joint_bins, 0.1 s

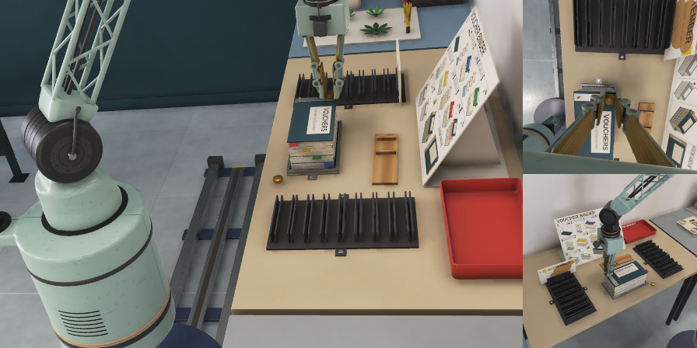R joints 51 29 112 0 39 -45, 459 -534 127, 0 0 -100, -10 -99 0, 24. Torso joints 12. Camera -1106 -678 942, 81 19 -56, 13 -98 -13

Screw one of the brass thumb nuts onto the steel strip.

128 128 128 128 128 159 1 128
